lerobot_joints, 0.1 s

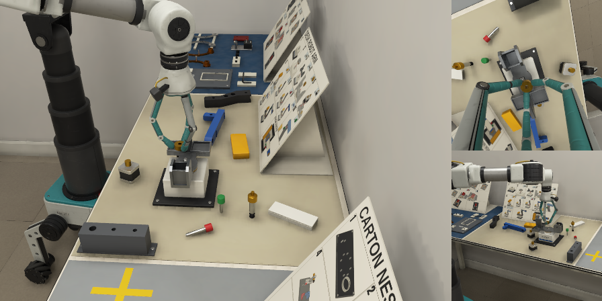R joints 93 63 -111 103 88 -72 -99, 544 -391 130, -2 1 -100, -75 66 2, 21, tips 0 -17 198, 14 9 198, -15 8 199. Torso joints 425. Base. Camera 849 -1228 686, -19 82 -55, 98 22 -1
{"j1.pos": 93.2, "j2.pos": 62.6, "j3.pos": -111.2, "j4.pos": 102.5, "j5.pos": 87.9, "j6.pos": -72.1, "j7.pos": -98.7, "grip.pos": 12, "thumb_x.pos": 0.0, "thumb_y.pos": -17.2, "thumb_z.pos": 198.1, "index_x.pos": 14.5, "index_y.pos": 8.6, "index_z.pos": 198.4, "middle_x.pos": -15.0, "middle_y.pos": 7.9, "middle_z.pos": 198.9, "t1.pos": 425.4, "forward.pos": 0.0, "left.pos": 0.0, "turn_left.pos": 0.0}

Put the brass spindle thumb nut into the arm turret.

{"j1.pos": 91.3, "j2.pos": 60.6, "j3.pos": -111.3, "j4.pos": 99.8, "j5.pos": 87.0, "j6.pos": -70.3, "j7.pos": -103.7, "grip.pos": 4, "thumb_x.pos": 0.0, "thumb_y.pos": -8.2, "thumb_z.pos": 195.2, "index_x.pos": 4.4, "index_y.pos": 0.6, "index_z.pos": 194.4, "middle_x.pos": -3.0, "middle_y.pos": 0.0, "middle_z.pos": 193.9, "t1.pos": 425.4, "forward.pos": 0.2, "left.pos": -0.1, "turn_left.pos": 0.0}
